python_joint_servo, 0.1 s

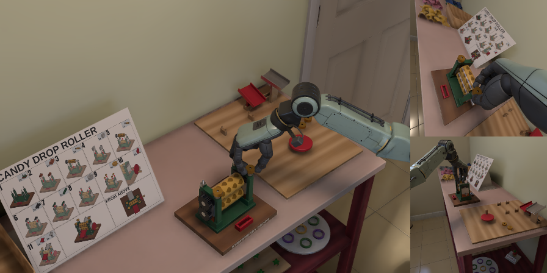R joints -32 10 105 1 -78 -1, 539 319 172, 0 1 -100, 83 56 0, 16, tips 18 39 148, 32 74 150, 7 74 149, -13 52 67. Torso joints 829. Base. Camera -197 1321 1358, 51 -56 -66, -74 -67 0
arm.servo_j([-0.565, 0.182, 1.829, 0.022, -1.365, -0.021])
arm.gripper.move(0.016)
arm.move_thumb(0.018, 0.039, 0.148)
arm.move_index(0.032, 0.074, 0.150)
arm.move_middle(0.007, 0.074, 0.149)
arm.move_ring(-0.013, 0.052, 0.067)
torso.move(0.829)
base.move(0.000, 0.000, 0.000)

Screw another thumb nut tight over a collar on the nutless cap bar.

arm.servo_j([-0.652, 0.179, 1.835, -0.209, -1.398, 0.315])
arm.gripper.move(0.001)
arm.move_thumb(0.023, 0.058, 0.141)
arm.move_index(0.029, 0.061, 0.146)
arm.move_middle(0.007, 0.065, 0.145)
arm.move_ring(-0.013, 0.051, 0.067)
